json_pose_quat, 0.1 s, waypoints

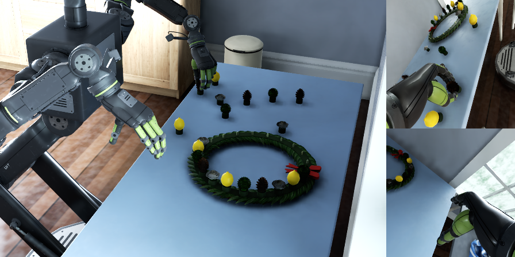R 380 -410 1076, 0 0 -100, 100 0 0, 96, tips 15 -12 123, 21 106 124, 4 106 125, -13 107 122, -28 104 102. L 262 449 820, 0 -1 -100, -73 68 -1, 25, tips 15 -28 124, 24 -69 125, 6 -68 125, -10 -40 63, -21 -39 58. Base. Camera 847 -1455 1775, -26 83 -50, 95 31 2
{"right": {"position": [0.380, -0.410, 1.076], "rotation": [0.000, -0.707, -0.707, 0.001], "gripper": 0.096, "thumb": [0.015, -0.012, 0.123], "index": [0.021, 0.106, 0.124], "middle": [0.004, 0.106, 0.125], "ring": [-0.013, 0.107, 0.122], "little": [-0.028, 0.104, 0.102]}, "left": {"position": [0.262, 0.449, 0.820], "rotation": [0.002, 0.398, -0.918, 0.007], "gripper": 0.025, "thumb": [0.015, -0.028, 0.124], "index": [0.024, -0.069, 0.125], "middle": [0.006, -0.068, 0.125], "ring": [-0.010, -0.040, 0.063], "little": [-0.021, -0.039, 0.058]}, "base": [0.000, 0.000, 0.000]}

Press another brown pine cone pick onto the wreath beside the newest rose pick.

{"right": {"position": [0.380, -0.410, 1.077]}, "left": {"position": [0.263, 0.449, 0.827], "rotation": [-0.002, 0.400, -0.916, 0.007], "gripper": 0.011, "thumb": [0.018, -0.053, 0.115], "index": [0.022, -0.055, 0.121], "middle": [0.006, -0.055, 0.120], "ring": [-0.010, -0.040, 0.061], "little": [-0.021, -0.040, 0.056]}}
